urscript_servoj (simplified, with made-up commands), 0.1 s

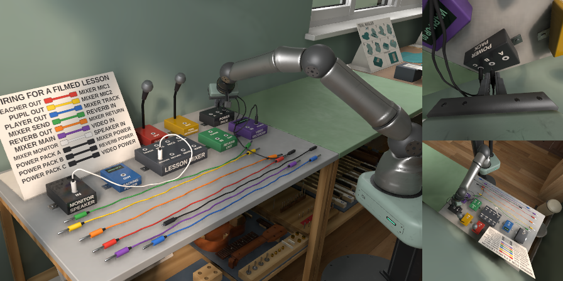R joints 22 49 -40 76 -2 35 52, 466 -584 83, -5 -65 -76, 100 -7 0, 11. Torso joints 328. Base. Camera 994 938 687, -28 -86 -43, -95 30 3
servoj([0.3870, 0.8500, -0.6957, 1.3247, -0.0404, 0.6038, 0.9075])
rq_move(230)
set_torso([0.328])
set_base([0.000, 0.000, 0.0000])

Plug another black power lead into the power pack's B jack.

servoj([0.3875, 0.8494, -0.6951, 1.3236, -0.0399, 0.6060, 0.9070])
rq_move(254)
set_base([0.000, 0.000, -0.0004])
